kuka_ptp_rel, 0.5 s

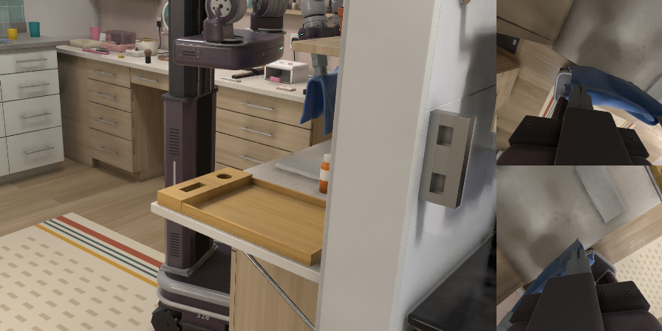R joints -7 -11 45 117 -44 21 88, 363 -208 1050, 25 -22 -94, -65 -76 0, 3. L joints -33 18 18 109 -9 29 42, 390 -6 1050, 13 0 -99, 4 -100 1, 3. Torso joints 791. Base. Camera 752 -1770 1311, -34 88 -32, 93 37 4

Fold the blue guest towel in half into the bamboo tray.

R: PTP_REL {A1 -0.58, A2 -1.89, A3 -2.66, A4 3.72, A5 2.65, A6 0.21, A7 -3.79}
R: GRIP(1.2)
L: PTP_REL {A1 -0.45, A2 -2.97, A3 -0.16, A4 2.67, A5 1.55, A6 1.74, A7 1.15}
L: GRIP(0.4)
